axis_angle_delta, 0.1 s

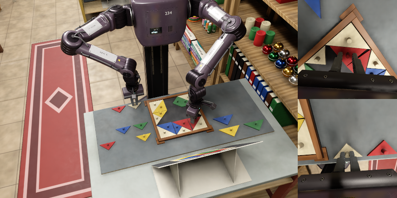R 333 -206 32, 0 0 -100, 6 -100 0, 10. L 520 85 39, 0 0 -100, 76 -65 0, 24. Base. Camera 1328 -243 1153, -67 8 -74, 17 98 -5

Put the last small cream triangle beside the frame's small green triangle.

right position: 0.0 -0.1 1.0; gripper: 0.7
left position: 0.1 0.0 1.0
base: 0.0 0.0 0.0
